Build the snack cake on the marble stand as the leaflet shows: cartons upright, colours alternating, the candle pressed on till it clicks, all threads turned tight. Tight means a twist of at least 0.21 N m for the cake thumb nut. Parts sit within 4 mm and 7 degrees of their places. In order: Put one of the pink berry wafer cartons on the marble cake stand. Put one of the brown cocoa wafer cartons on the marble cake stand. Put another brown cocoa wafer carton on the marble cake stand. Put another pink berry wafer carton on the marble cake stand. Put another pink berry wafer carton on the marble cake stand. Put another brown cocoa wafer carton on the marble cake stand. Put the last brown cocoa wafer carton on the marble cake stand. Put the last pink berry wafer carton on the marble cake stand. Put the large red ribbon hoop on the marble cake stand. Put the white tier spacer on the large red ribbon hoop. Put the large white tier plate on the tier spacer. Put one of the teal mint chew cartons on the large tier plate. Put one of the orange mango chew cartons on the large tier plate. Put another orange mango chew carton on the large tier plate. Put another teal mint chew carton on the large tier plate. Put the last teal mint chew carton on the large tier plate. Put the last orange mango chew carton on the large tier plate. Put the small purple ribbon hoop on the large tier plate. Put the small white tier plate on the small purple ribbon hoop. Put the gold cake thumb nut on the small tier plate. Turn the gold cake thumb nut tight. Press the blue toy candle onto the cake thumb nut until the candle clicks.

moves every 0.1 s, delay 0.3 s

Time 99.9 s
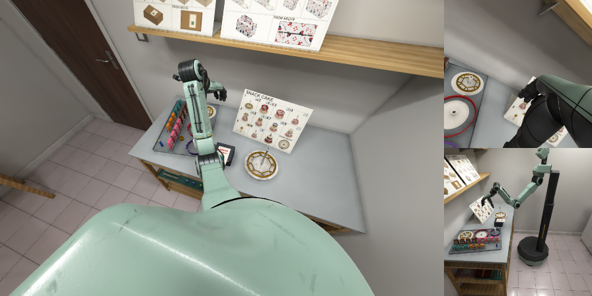C556 R487624409500600500555500584115t519487648i527625649m505626650r484626645e489627322 E533556

hold
B500500501
B500500505
B500500510
B500500515
B500500520
R499500500 B500500525
B500500529
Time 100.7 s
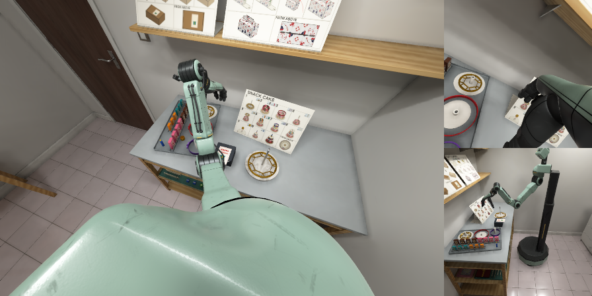C556 R487624409500600500555500584115t519487648i527625649m505626650r484626645e489627322 E533556

B500500533
B500500537
B500500541
B500500545
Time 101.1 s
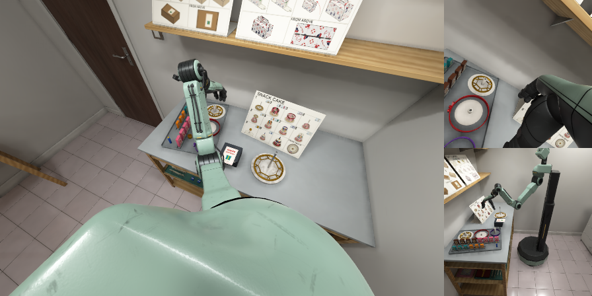C556 R486624409500600500555500584115t519487648i527625649m505626650r484626645e489627322 E533556

R499500500 B500500548
B500500552
B500500555
R500499499 B500500558
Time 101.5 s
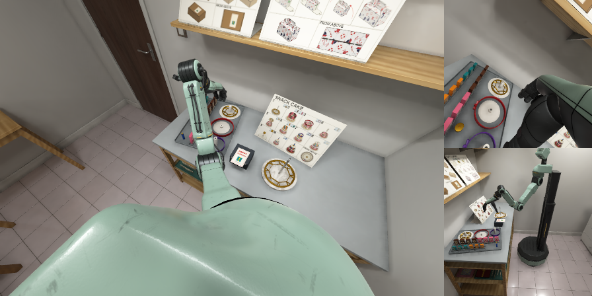C556 R486624409500600500555500584115t519487648i527625649m505626650r484626645e489627322 E533556

B500500560
B500500563
R499500500 B500500565
B500500567
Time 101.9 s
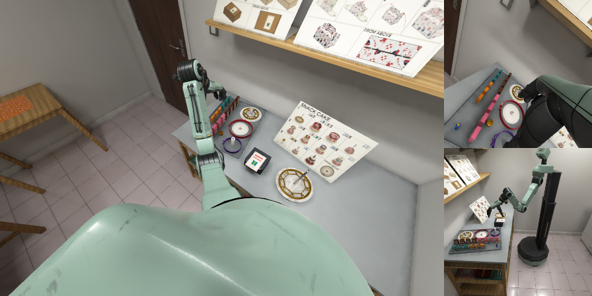C556 R486624409500600500555500584115t519487648i527625649m505626650r484626645e488627322 E533556

B500500568
B500500569
B500500569
B500500569
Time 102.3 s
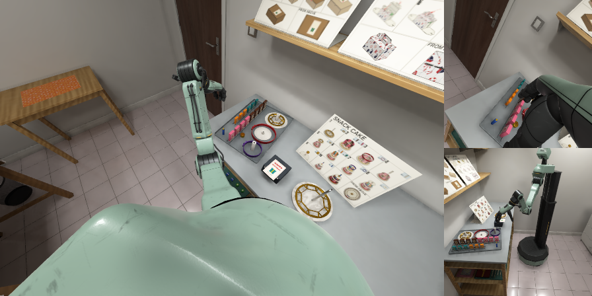C556 R486624409500600500555500584115t519487648i527625649m505626650r484626645e488627322 E533556

B500500569
B500500569
B500500568
B500500568
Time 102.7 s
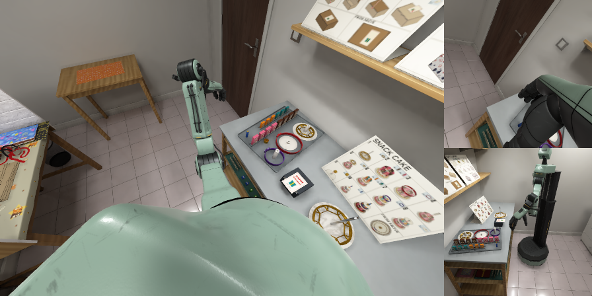C556 R486624409500600500555500584115t519487648i527625649m505626650r484626645e488627322 E533556

B500500567
B500500564
B500500562
B500500560
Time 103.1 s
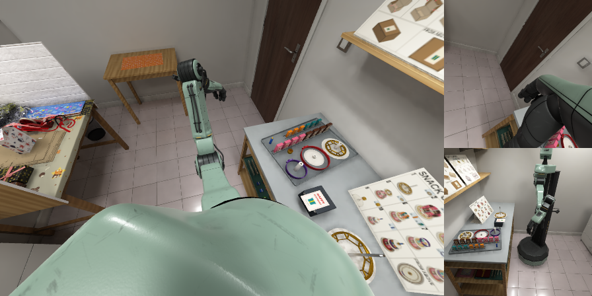C556 R486624409500600500555500584115t519487648i527625649m505626650r484626645e488627322 E533556

B500500557
R501500500 B500500554
B500500551
B500500548
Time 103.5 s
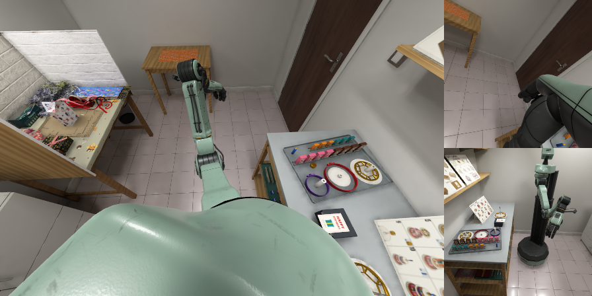C556 R486624409500600500555500584115t519487648i527625649m505626650r484626645e488627322 E533556

B500500544
B500500540
B500500536
R501500499 B500500532
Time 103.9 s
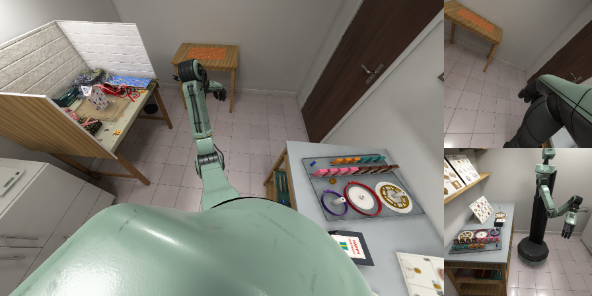C556 R486624409500600500555500584115t519487648i527625649m505626650r484626645e488627322 E533556

B500500527
R501500500 B500500523
B500500518
R502499500 B500500514
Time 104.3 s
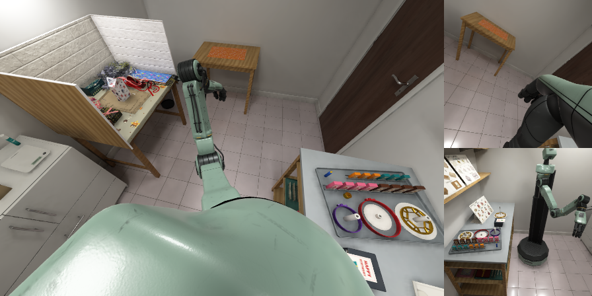C556 R486624409500600500555500584115t519487648i527625649m505626650r484626645e489627322 E533556

B500500509
hold
R500500500 B505500500
B515500500
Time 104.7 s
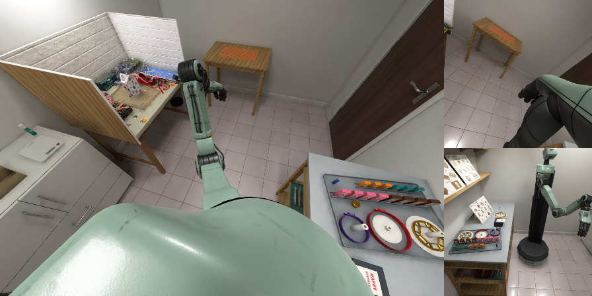C556 R487624409500600500555500584115t519487648i527625649m505626650r484626645e489627322 E533556

B527500500
B538500499
B546500499
B551500500
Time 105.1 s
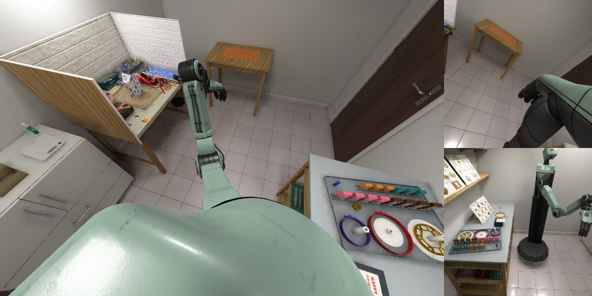C555 R487623409500600500555500584115t519487648i527625649m505626650r484626645e489628324 E533556

B554500500
B553500500
B549500500
B542500500
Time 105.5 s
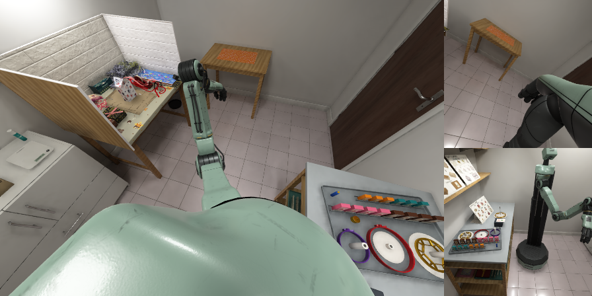C556 R487624409500600500555500584115t519487648i527625649m505626650r484626645e489627322 E533556

B533500500
B522500500
hold
B502500500
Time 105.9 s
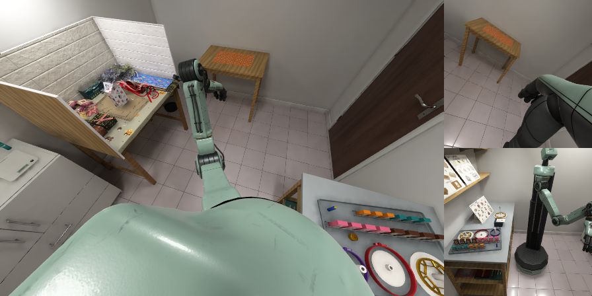C556 R486624408500600500555500584115t519487648i527625649m505626650r484626645e488627322 E533556

hold
B502500500
B503500500
B504500500
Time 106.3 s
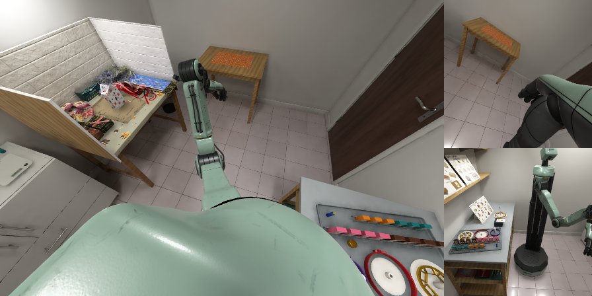C556 R486624409500600500555500584115t519487648i527625649m505626650r484626645e489627322 E533556

B505500500
B506500500
B506500500
B507500500
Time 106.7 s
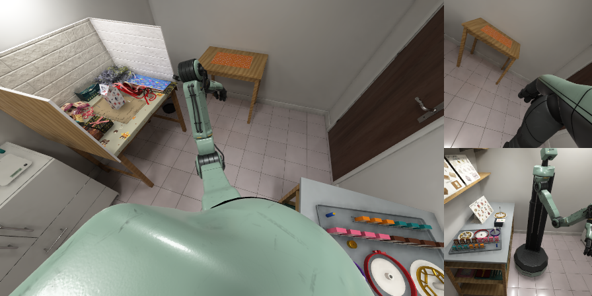C556 R486624409500600500555500584115t519487648i527625649m505626650r484626645e488627322 E533556

B508500500
B508500500
B509500500
B509500500
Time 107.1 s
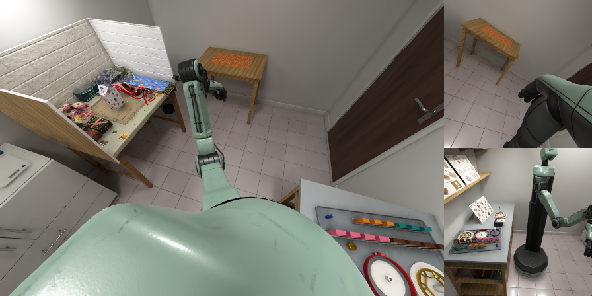C556 R487623409500600500555500584115t519487648i527625649m505626650r484626645e489627323 E533556

B510500500
B510500500
B510500500
B510500500
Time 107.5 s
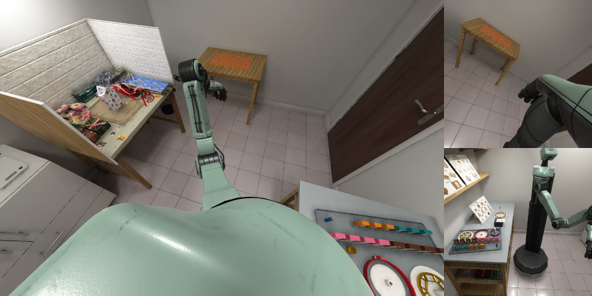C556 R487623409500600500555500584115t519487648i527625649m505626650r484626645e489627323 E533556

B511500500
B511500500
B510500500
B510500500
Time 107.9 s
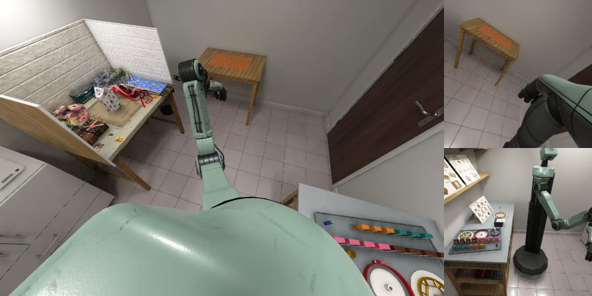C556 R487624409500600500555500584115t519487648i527625649m505626650r484626645e489627322 E533556

B510500500
B510500500
B510500500
B509500500
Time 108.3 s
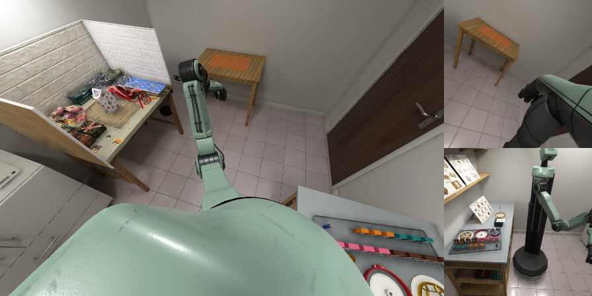C556 R487624409500600500555500584115t519487648i527625649m505626650r484626645e489627322 E533556

B508500500
B508500500
B507500500
B506500500
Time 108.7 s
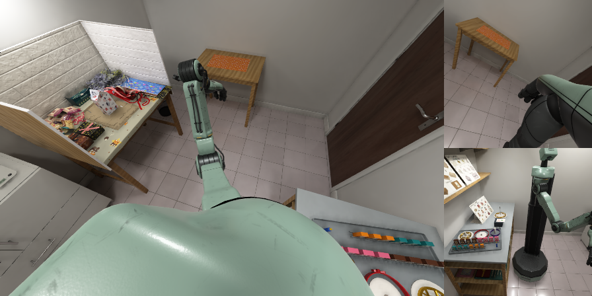C556 R487624409500600500555500584115t519487648i527625649m505626650r484626645e489627322 E533556

B505500500
B505500500
B504500500
B503500500
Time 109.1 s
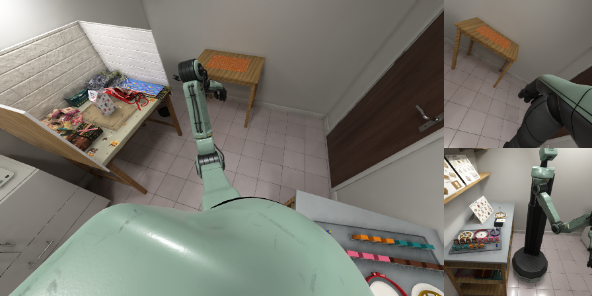C556 R487624409500600500555500584115t519487648i527625649m505626650r484626645e489627322 E533556

hold
B501500500
hold
hold
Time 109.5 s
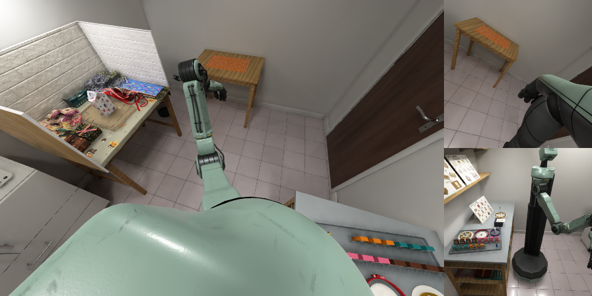C556 R487624409500600500555500584115t519487648i527625649m505626650r484626645e489627322 E533556

hold
hold
hold
hold
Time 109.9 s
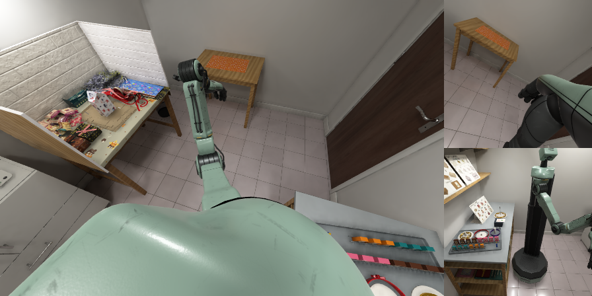C556 R487624409500600500555500584115t519487648i527625649m505626650r484626645e489627322 E533556

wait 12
E491500
E473499
E447498
E419497
E392497
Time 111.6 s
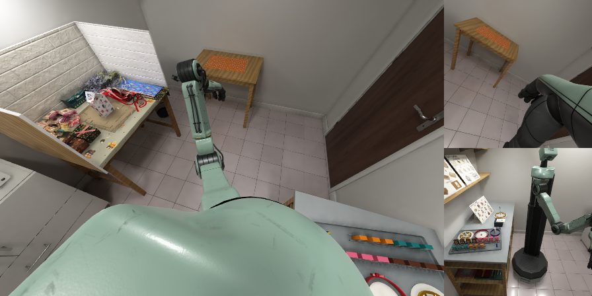C556 R483624408500600500553500585115t519487648i527625649m505626650r484626645e487627322 E532556

E370496
E352495
E339495
E332495
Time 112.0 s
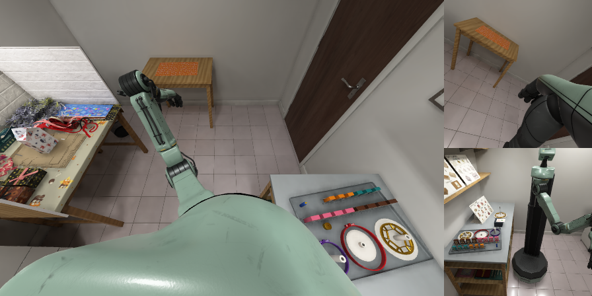C555 R423624390500600500519500598115t519487648i527625649m505626650r484626645e457628311 E511555

E331495
E337495
E349495
E366495
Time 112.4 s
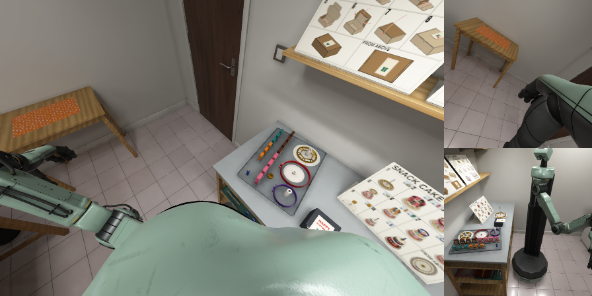C554 R342624302500600500451500587115t519487648i527625649m505626650r484626645e419628264 E471554

E388496
E413497
E442498
hold
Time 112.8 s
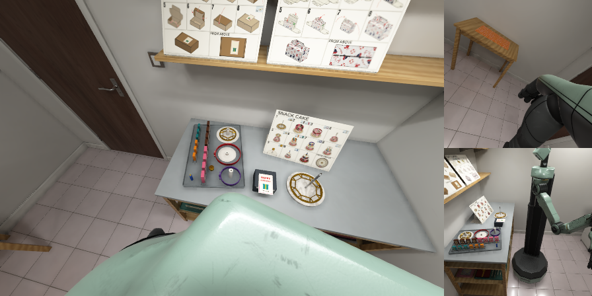C552 R335624191500600500408500539115t519487648i527625649m505626650r484626645e419628208 E433552

hold
hold
hold
hold
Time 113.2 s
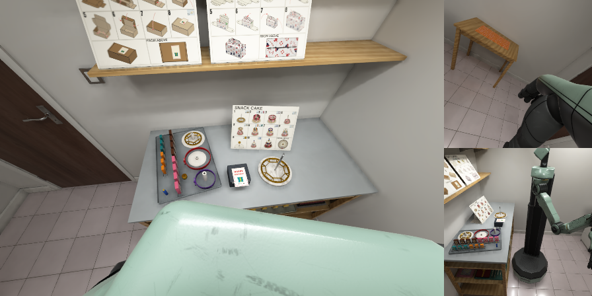C552 R351624150500600500401500514115t519487648i527625649m505626650r484626645e429628188 E418552

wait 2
Rm500499500
Ri498500500m500486501r500492501
Ri495500500m501449485r500462497
Ri493500499m502433456r502429468
Rm502450448r502438444
Rm502481463r504469443
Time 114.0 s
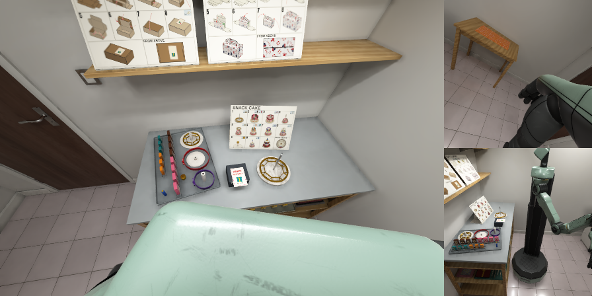C552 R352624149500600500401500514114t519487648i526625649m505615650r484620646e429628188 E418552

Rm501496485r501494468
Rm500499493
Rm500500495r500500497
hold
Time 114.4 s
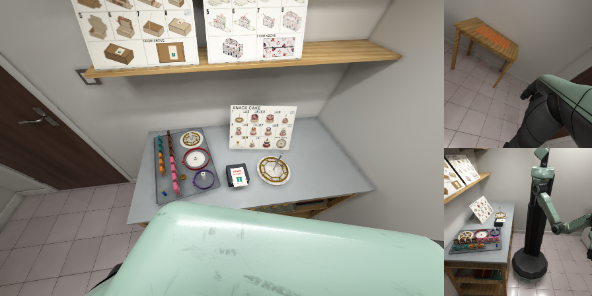C552 R352624149500600500401500514083t520487647i520625648m508553596r486549586e429628188 E418552

Rr500500499
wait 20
B500500499
B500500494
B500500485
B500500476
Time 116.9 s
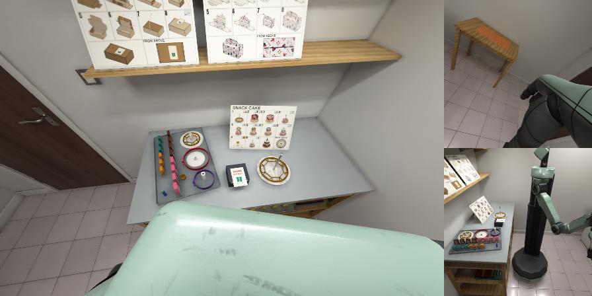C552 R352624149500600500401500514083t520487647i520625648m508553590r486549580e429628188 E418552

R499500502 B500500467
B500500460
B500500453
B500500447
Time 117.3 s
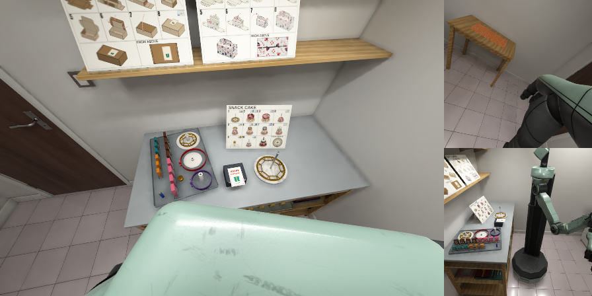C552 R352624149500600500401500514083t520487647i520625648m508553590r486549580e429628188 E418552

R500500501 B500500442
B500500439
B500500437
R500499501 B500500436
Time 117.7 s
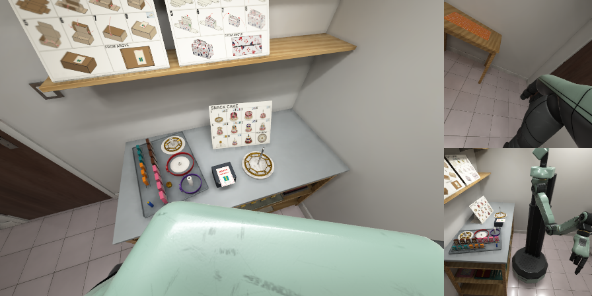C552 R352625149500600500401500514083t520487647i520625648m508553590r486549580e429628188 E418552

B500500437
B500500438
B500500441
B500500446
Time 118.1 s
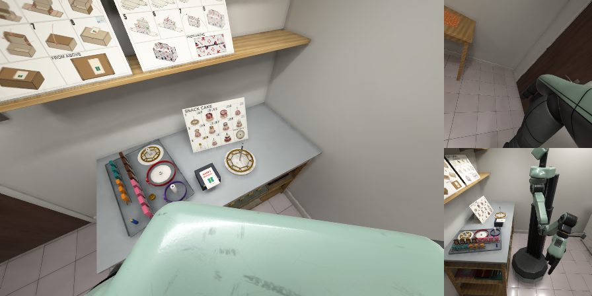C552 R352624150500600500401500514083t520487647i520625648m508553590r486549580e429628188 E418552

B500500452
R501500499 B500500458
B500500466
B500500474
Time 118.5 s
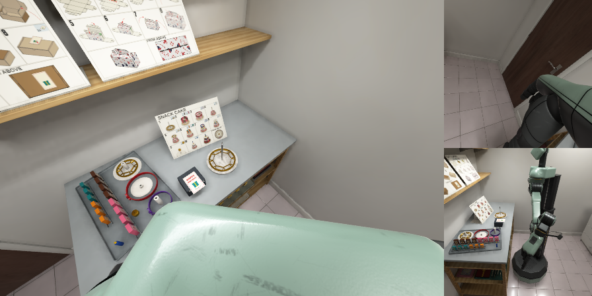C552 R352624150500600500401500514083t520487647i520625648m508553590r486549580e429628188 E418552

R500500499 B500500483
R501500498 B500500492
hold
hold
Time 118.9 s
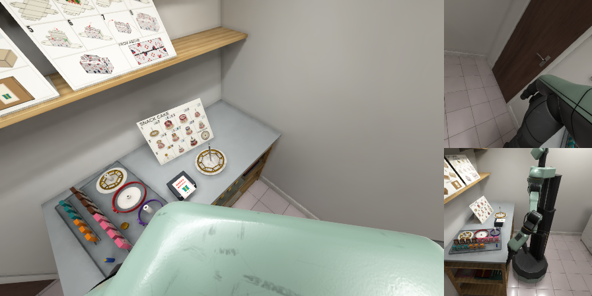C552 R352624149500600500401500514083t520487647i520625648m508553590r486549580e429628188 E418552

hold
hold
hold
E507500
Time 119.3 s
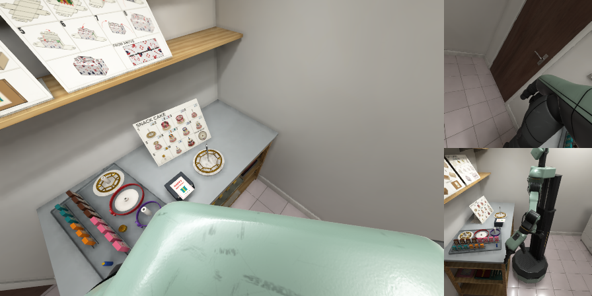C552 R352624149500600500401500514083t520487647i520625648m508553590r486549580e429628188 E418552

E530500
E562500
E593500
E611500
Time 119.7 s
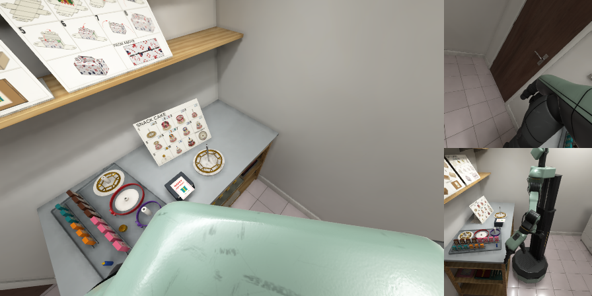C552 R351624150500600500401500514083t520487647i520625648m508553590r486549580e429628188 E418552

E612500
E593500
E560500
hold
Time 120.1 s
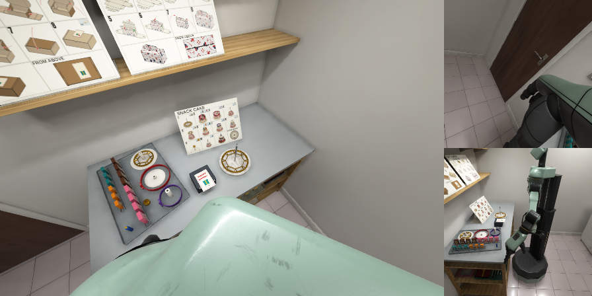C552 R331624205500600500411500546083t520487647i520625648m508553590r486549580e417628215 E438552

hold
hold
hold
hold
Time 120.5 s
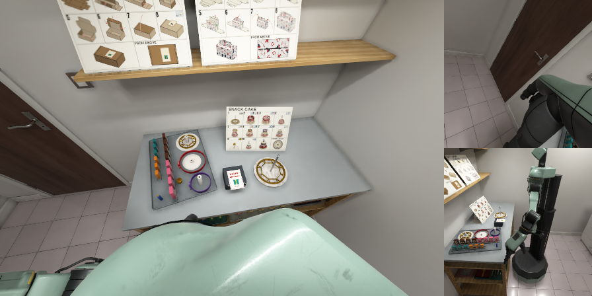C552 R330624261500600500431500572083t520487647i520625648m508553590r486549580e415628243 E456552

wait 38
R502498514501496499500t500503501i500491502
R505497529502492498500t500506501i500487502
R509502540503489497500t500509501i500486501
R514509545504487497500t500510500i500489500
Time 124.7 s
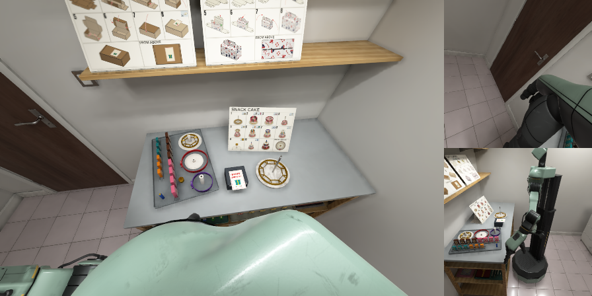C552 R331624263500600500431500572083t520487647i520625648m508553590r486549580e415628244 E457552

R519514546505485497500t500510500i500490500
R524517543505484496500t500510500i500490500
R528519539505484496500t500510500i500490500
R531520537506485497500t500511500i500490500
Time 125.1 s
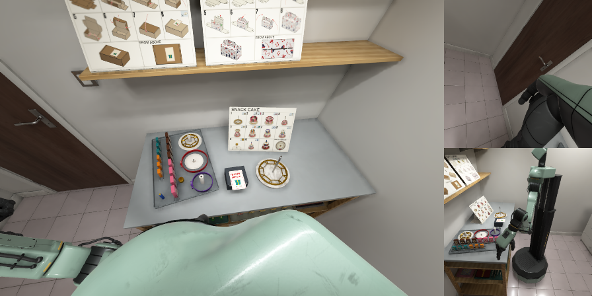C552 R336627281504600506419500559062t520499649i520607650m508553590r486549580e418631254 E457552

R534522534506485498500t500511500i500489500
R537523530506484498500t500511500i500489500
R540523526506485498500t500510500i500490500
R542523523505486498500t500510500i500495500
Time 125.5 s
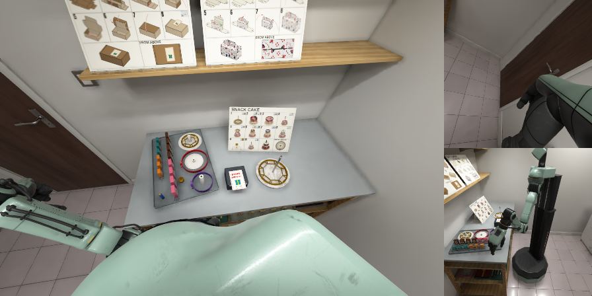C552 R349635299507598516407500537042t520512649i520594650m508553590r486549580e429639264 E457552

R543523520505486499500t500510500i500497500
R544523517505486499500t500502499i500494499m500500499
R546523515505487499500t501512497i502483496m500500497r500500497
R547523512505488499500t500501500i499500500m500499500r501500500
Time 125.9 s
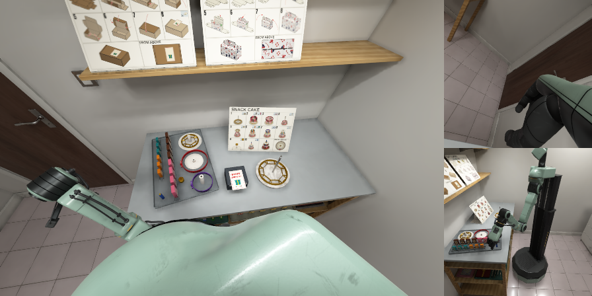C552 R366645311503596526401500514024t520525649i520583650m508553590r486549580e445649268 E457552

R548523510505489500500t500502500i500501500m500500501r500500501
R548523510504489500500t499498502i498509502
R548522509504490499500i499504501
R548522508504491499500
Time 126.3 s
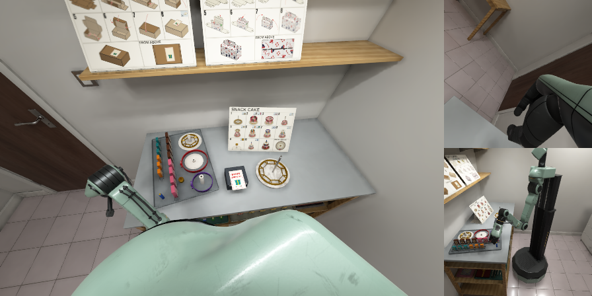C552 R387655317497594534400499494013t520532648i521576649m508552589r487548579e465658266 E457552

R549522507503492500500
R549522508502493500500i500501500
R547521510502494500500
R544520511502495499500
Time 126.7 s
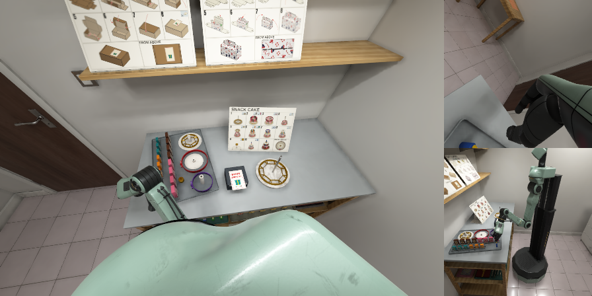C552 R408665322491591539402499478017t519531649i520581650m508553590r486549580e482663258 E457552

R538519512501497499500
R530515512501499499500
R517509508
hold
